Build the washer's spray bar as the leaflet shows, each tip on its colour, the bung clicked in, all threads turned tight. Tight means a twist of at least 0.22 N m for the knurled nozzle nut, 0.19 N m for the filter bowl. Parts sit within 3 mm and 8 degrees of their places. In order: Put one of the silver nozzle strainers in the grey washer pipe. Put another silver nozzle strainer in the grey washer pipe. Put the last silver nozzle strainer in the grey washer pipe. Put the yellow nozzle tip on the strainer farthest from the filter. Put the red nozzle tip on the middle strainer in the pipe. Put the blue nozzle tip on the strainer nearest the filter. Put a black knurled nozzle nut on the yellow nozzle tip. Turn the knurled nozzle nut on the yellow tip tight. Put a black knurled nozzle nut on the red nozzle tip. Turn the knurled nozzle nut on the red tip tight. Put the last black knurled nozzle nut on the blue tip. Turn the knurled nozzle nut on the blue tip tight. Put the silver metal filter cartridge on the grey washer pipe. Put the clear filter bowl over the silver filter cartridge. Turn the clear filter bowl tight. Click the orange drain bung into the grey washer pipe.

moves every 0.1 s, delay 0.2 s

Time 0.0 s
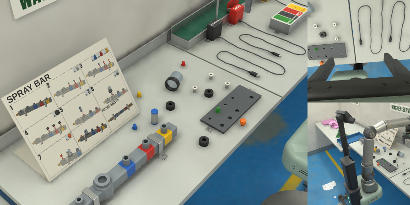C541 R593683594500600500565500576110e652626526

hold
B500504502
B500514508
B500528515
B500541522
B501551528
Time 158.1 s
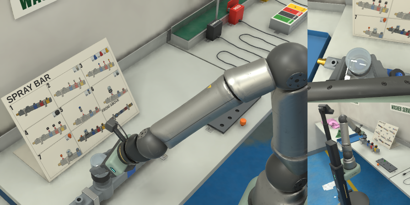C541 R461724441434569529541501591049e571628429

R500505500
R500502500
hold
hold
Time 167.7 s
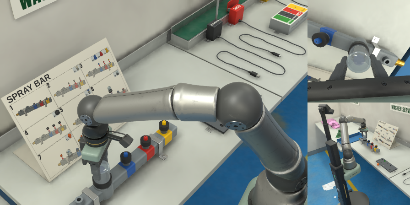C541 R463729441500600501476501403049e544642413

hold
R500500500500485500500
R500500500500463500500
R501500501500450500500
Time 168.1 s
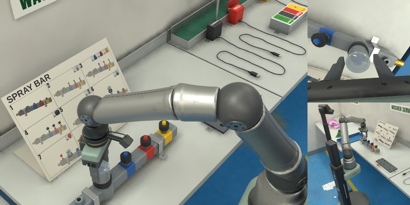C541 R463729440500600501476501403064e544642413

R501500500500447500500
R500500500500446500500
R499500500500446500500
R500500500500447499500
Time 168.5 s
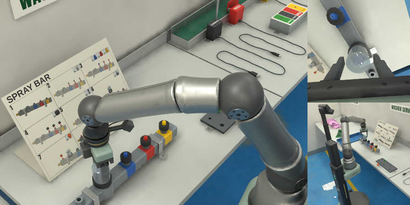C541 R463729440499600501552501415064e545639418

R500500500500446499500
R500500500499446500500
R500500500499446500500e501498508
R500500500500446500500
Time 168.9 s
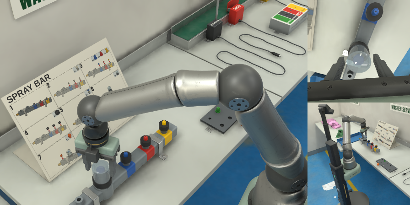C541 R463730440500600500598500481064e546638424

R500500500500447500500
R500500501500447500500
R500500500500446500500
R500500499500446500500
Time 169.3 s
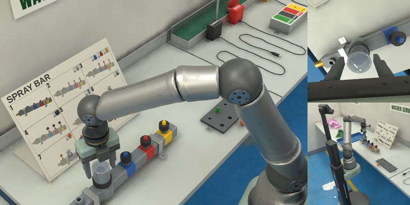C541 R463730441500600500580500560064e546637428

R500499500500447500500
R500499500500446500500
R500500500500446500500
R500500500500447500500
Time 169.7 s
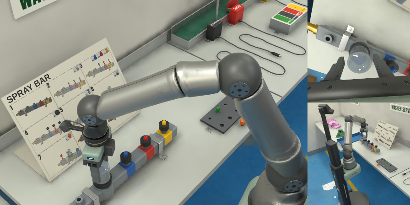C541 R463729440500600500509500600064e546637433

R500500501500446500500
R500500500500446500500
R500501500500447500500
R500501500500446500500e500500505
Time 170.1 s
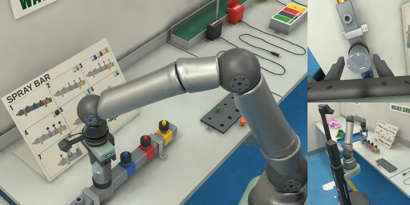C541 R463729441500600500440500580064e546637437

R500500500500446500500
R500500500500446500500
R500500501500447500500
R500500500500447500500
